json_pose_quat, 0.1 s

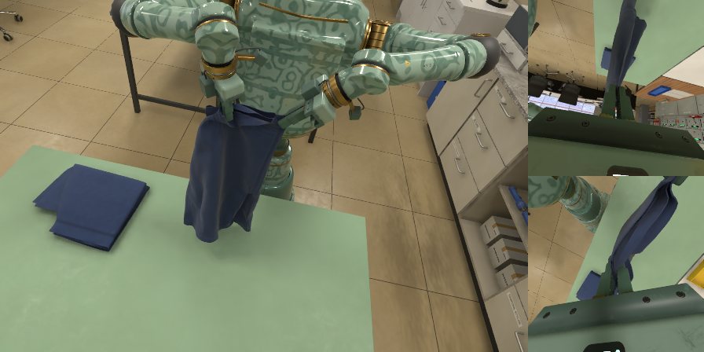R 434 -132 1284, -14 12 -98, 76 65 -3, 7. L 435 4 1300, -2 -66 -75, 100 0 -3, 4. Base. Camera 1034 -22 1756, -68 1 -74, -15 98 14
{"right": {"position": [0.434, -0.132, 1.284], "rotation": [0.087, -0.420, -0.903, -0.025], "gripper": 0.007}, "left": {"position": [0.435, 0.004, 1.300], "rotation": [0.242, 0.657, 0.666, -0.258], "gripper": 0.004}, "base": [0.000, 0.000, 0.000]}

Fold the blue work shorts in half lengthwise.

{"right": {"position": [0.458, -0.137, 1.290], "rotation": [0.079, -0.420, -0.903, -0.027]}, "left": {"position": [0.458, 0.001, 1.306], "rotation": [0.251, 0.660, 0.662, -0.251], "gripper": 0.000}}
